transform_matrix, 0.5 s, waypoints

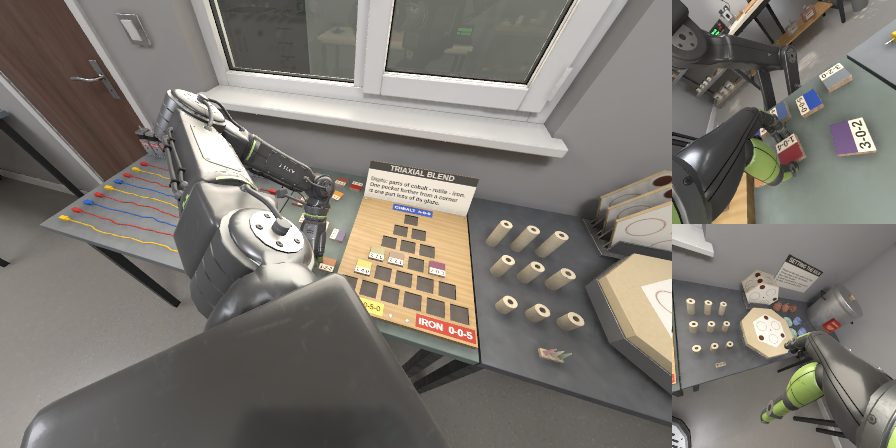R 447 -145 478, 0 0 -100, 100 0 0, 96, tips 15 -12 123, 21 106 124, 4 106 125, -13 107 122, -28 104 102. L 152 432 17, -1 -1 -100, 66 75 -2, 38, tips 15 -20 124, 23 -73 125, 7 -73 125, -10 -40 64, -21 -39 58. Base. Head 63 49. Camera 57 71 596, 30 58 -75, 89 -46 0
right matrix: 0.000 1.000 -0.003 0.447 1.000 0.000 -0.001 -0.145 -0.001 -0.003 -1.000 0.478; gripper: 0.096; thumb: 0.015 -0.012 0.123; index: 0.021 0.106 0.124; middle: 0.004 0.106 0.125; ring: -0.013 0.107 0.122; little: -0.028 0.104 0.102
left matrix: -0.753 0.657 -0.009 0.152 0.658 0.753 -0.013 0.432 -0.002 -0.016 -1.000 0.017; gripper: 0.038; thumb: 0.015 -0.020 0.124; index: 0.023 -0.073 0.125; middle: 0.007 -0.073 0.125; ring: -0.010 -0.040 0.064; little: -0.021 -0.039 0.058
base: 0.000 0.000 0.000
head: 1.091 0.850

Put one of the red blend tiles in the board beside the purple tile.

right matrix: 0.000 1.000 -0.002 0.447 1.000 0.000 0.000 -0.144 0.000 -0.002 -1.000 0.478
left matrix: -0.753 0.658 0.000 0.175 0.658 0.753 -0.014 0.411 -0.009 -0.010 -1.000 0.055; gripper: 0.023; thumb: 0.017 -0.037 0.121; index: 0.022 -0.065 0.124; middle: 0.006 -0.065 0.123; ring: -0.010 -0.040 0.060; little: -0.020 -0.039 0.055
base: -0.001 0.000 0.000
head: 1.088 0.850
